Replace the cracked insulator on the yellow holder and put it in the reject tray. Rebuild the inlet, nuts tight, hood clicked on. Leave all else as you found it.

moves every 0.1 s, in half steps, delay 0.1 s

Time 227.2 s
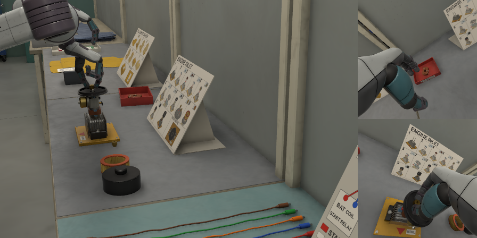C518 R413603689499600503600501492003t522542652i524576654m509555579e412527578 L389577785499600501403499475080t521492653i534392655m509392654e278575834

R499498502496620499500e506452628
R498496501494624500500e506474610
R499498502494624500500
R499498502496624501500e507510560
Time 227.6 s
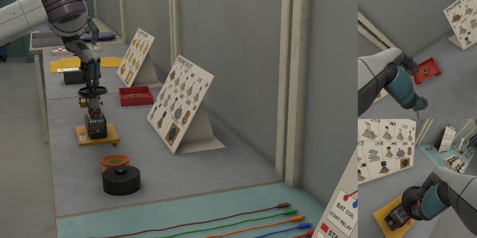C518 R413603689501600502559501419004t522541652i524575654m509555579e415520602 L389577785499600501403499475080t521492653i534392655m509392654e278575834

R501498502498624501500
R501496502498624501500e505512511
R501498502499624502500
R501498502499624502500e502510467
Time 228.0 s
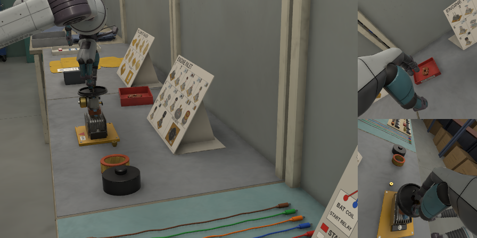C518 R413603689502600500474501404004t522541652i524575654m509555579e416523610 L389577785499600501403499475080t521492653i534392655m509392654e278575834

R500498500501624502500
R502498499501624502500e493502423
R502498499502624501500
R502498499502624501500e479496394
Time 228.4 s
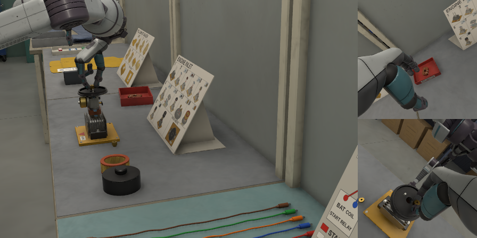C518 R414603689501600498408500460004t522541652i524575654m509555579e416524600 L389577785499600501403500475080t521492653i534392655m509392654e278575834

R502498499502626501500
R502498499504626499500e458484379
R501498498504622499500e447470384
R501498498504620499500i502489497m500501500
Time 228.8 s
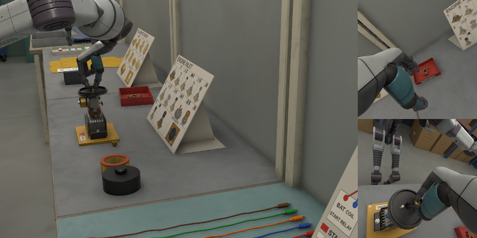C518 R414603689500600497412501547004t522541652i524575654m509555579e410522578 L389577785499600501403500475080t521492653i534392655m509392654e278575834

R499498498506606498500t501504499i501495499
R499498498506590498500t501500500i499500500m500499500e439426454
R499498498504578499500t500499500i499500500m500499500
R500498500502562499500i500500499
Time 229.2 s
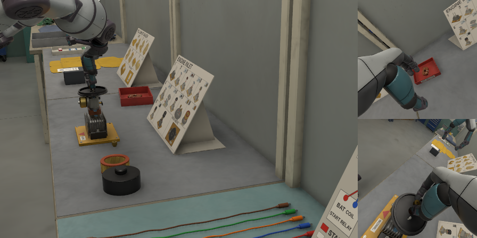C518 R414603689499600499469501595005t521541652i524576655m509555579e398509564 L389576785499600501403500475080t521492653i534392655m509392654e278575834

R500498500501534498500t500499500i500500499
R500498500501510498500t501498500i500501500
R501500498
Ri500501500
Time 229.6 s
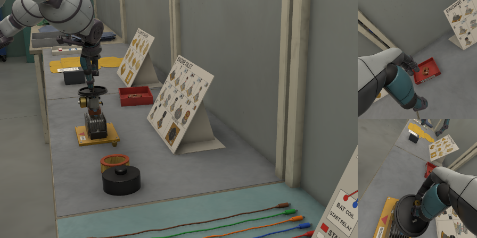C518 R413602689499600500497500600007t522539653i524577654m509554579e391497566 L389577785499600501403500475080t521492653i534392655m509392654e278575834

Ri500501500m500500502
R498498501500496500500
R501494502500472500500m500500502
R502490501500444500500t500499500m500501504
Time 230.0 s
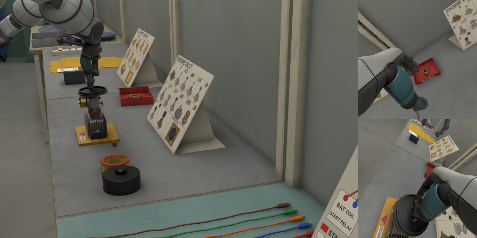C518 R414602689499600500496500600008t522538652i524579655m509554580e391497565 L389576785499600501403500475080t521492653i534392655m509392654e278575834

R506488498500426500500t499499501i499501500m500500505
R504484499501410502500t499498501
R501480502499390502500i500501500m500497506e562564565
R500484506499378502500m500498505e560540598
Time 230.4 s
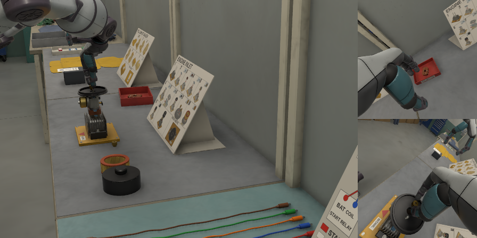C518 R414599688500600500449500586010t522537653i523580655m509554585e401515564 L389576784499600501403499475080t521492653i534392655m509392654e278575834

R500492508499376502500m500499504
R500498506496376501500m500501502
R499500502496376501500m500501502e536512623
R497500503496376501500m500501502
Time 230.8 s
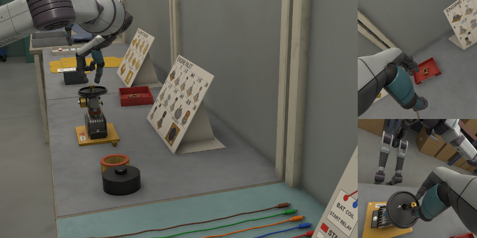C518 R414597689500600501401500515010t521536653i523580655m509552590e412523584 L389577785499600501403499475080t521492653i534392655m509392654e278575834

R497500503496376499500m500501502e514494604
R497500503496374499500m500501502
R497498503495374497500
R496498501497376497500e500492548
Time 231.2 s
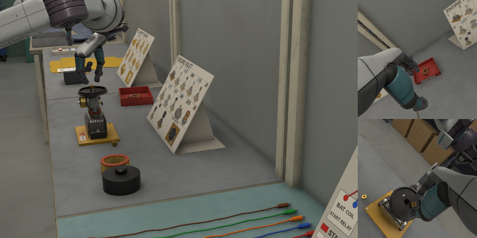C518 R414597689499600501427500432011t521536653i523580655m509554592e416523603 L389577785499600501403499475080t521492653i534392655m509392654e278575834

R498498499498376499500
R498498499498376499500e495484503
R498500499499376496500
R498500499499376496500e493488456
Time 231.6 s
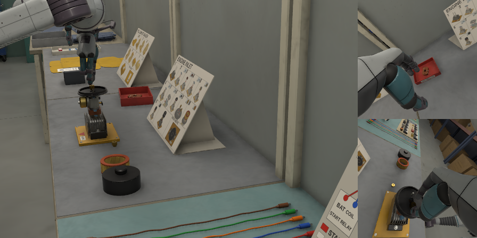C518 R413598689499600501507501400011t521536653i523580655m509554593e416522608 L389577785499600501403499475080t521492653i534392655m509392654e278575834

R497500497499376498500
R499498498499376498500e487496408
R499500498502376499500
R499500496502380499500e475518370
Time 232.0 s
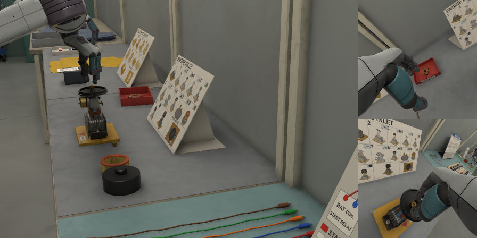C518 R413598689500600500582500443011t521536653i523580655m509554593e414521595 L389577785499600501403500475080t521492653i534392655m509392654e278575834

R499500496504386499500
R499502498504392501500e464542363
R501510498504398501500
R501516498504402501500t500502500e461552390
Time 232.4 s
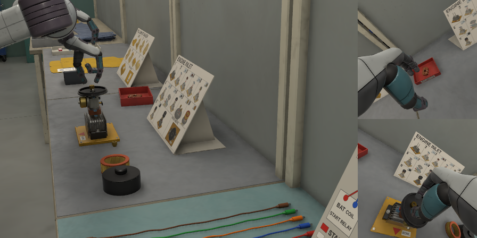C518 R413598689500600499597500522011t521536653i523580655m509554593e409527570 L389576785499600501403500475080t521492653i534392655m509392654e278575834

R502518499504410501500t500505500i500496500e463534412
R502514499504420501500t500505500e469524436
R502512499505426503500t500504500i500496500e478528454
R502512499505440503500t500502499i500498499m500500499e486526469
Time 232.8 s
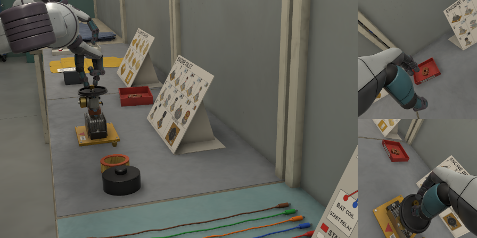C518 R413601688501600499564500577006t522540653i523578655m509554593e402534553 L389576785499600501403500475080t521492653i534392655m509392654e278575834

R502508501504468501500t501508497i502491497m500500497e494516485
R502502499t502517494i503483494m500499496e498510492
R500500500t502522493i504479493m500500496
Ri503480493m500500496
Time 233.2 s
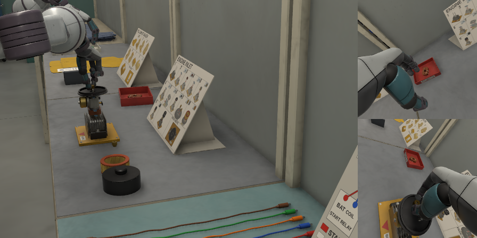C518 R414602688500600501541499591003t522542652i524576654m509554590e401537549 L389576785499600501403500475080t521492653i534392655m509392654e278575834

R500500500501514502500m500500496e503508503
R500500500498542501500m500500496
R500500500498564501500t502521493m500500496
R500500500499574498500m500500496
